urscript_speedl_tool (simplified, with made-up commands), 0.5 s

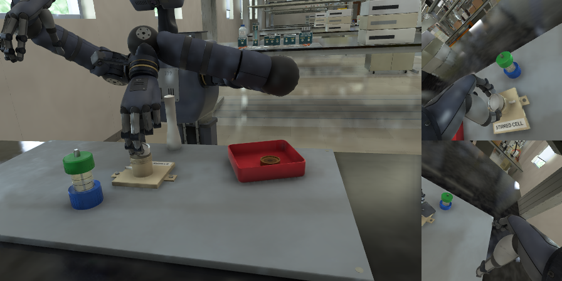R -397 40 754, 0 100 0, -39 0 -92, 96, tips 15 -12 123, 21 106 124, 4 106 125, -13 107 122, -28 104 102. L -162 223 611, 0 100 -2, 1 2 100, 40, tips 15 -19 125, 24 -73 126, 6 -74 126, -10 -40 66, -21 -39 59. Camera 301, -2 35 94, 100 6 0

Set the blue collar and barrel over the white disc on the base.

right: speedl(in_tool([0.000, 0.000, 0.000, 0.00, 0.00, 0.00]), a=5)
right: rq_move(0)
right: set_thumb([0.000, 0.000, 0.000])
right: set_index([0.000, 0.000, 0.000])
right: set_middle([0.000, 0.000, 0.000])
right: set_ring([0.000, 0.000, 0.000])
right: set_little([0.000, 0.000, 0.000])
left: speedl(in_tool([0.001, 0.001, 0.015, -0.01, 0.00, 0.00]), a=5)
left: rq_move(144)
left: set_thumb([0.000, 0.002, 0.000])
left: set_index([0.000, -0.005, 0.000])
left: set_middle([0.000, -0.003, 0.000])
left: set_ring([0.000, 0.000, 0.000])
left: set_little([0.000, 0.000, 0.000])
